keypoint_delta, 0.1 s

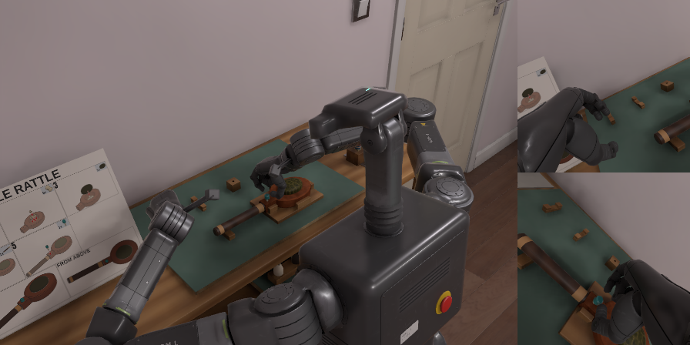R -3 878 1147, -4 100 3, -77 -5 64, 11, tips 17 29 106, 17 66 108, 6 43 73, -10 40 62, -22 40 57. L -213 816 981, 12 88 45, 52 33 -78, 44, tips 15 -18 124, 24 -76 126, 7 -76 125, -10 -41 66, -22 -39 60. Base. Camera 950, -2 57 82, 100 3 0

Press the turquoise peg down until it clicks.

R500500500497500503504500497t500505501i501495500m500500500r500500504l501499503 L500500500503502497498499504t500500500i500500500m500500500r500499500l500500500
